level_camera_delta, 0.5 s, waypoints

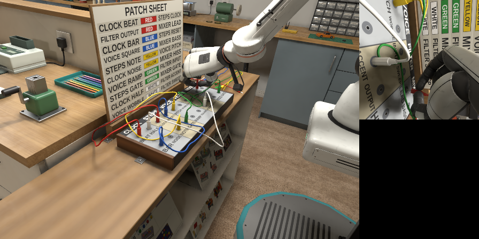R 87 356 864, 6 73 68, -100 -1 9, 0, tips 23 52 155, 27 76 158, 9 64 90, -14 61 80, -31 59 72. Base. Camera 421, 3 51 86, 100 -6 0

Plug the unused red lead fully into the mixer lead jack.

R500501494504500500501t502509496i501492495m499500500r500501500l501500500 B500500500
